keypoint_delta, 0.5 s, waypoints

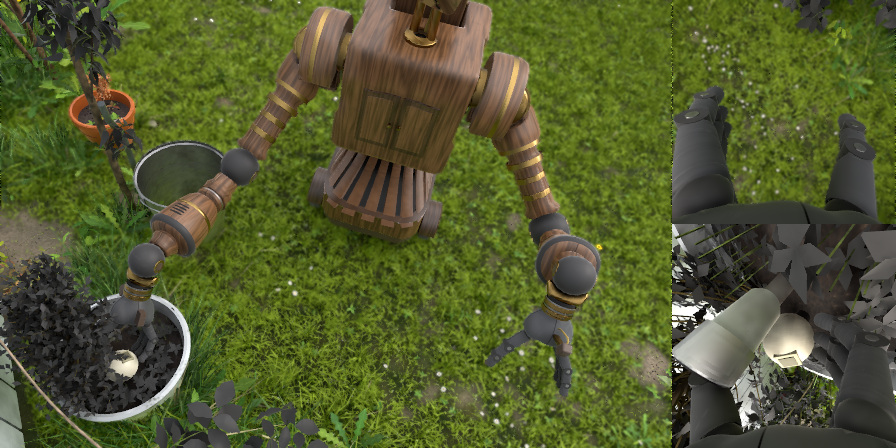R -374 1083 415, -25 74 -62, 77 54 34, 69, tips 0 -44 145, 23 42 146, 0 43 146, -23 43 147. L 513 911 347, -14 85 -50, -96 0 28, 126, tips 0 76 145, 23 -74 147, 0 -74 147, -23 -74 147. Camera 1316, 9 79 61, 99 -12 0

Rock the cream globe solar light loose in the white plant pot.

R495516491506507503497502505t500502500i500499500m500499500r500499500 L500500500
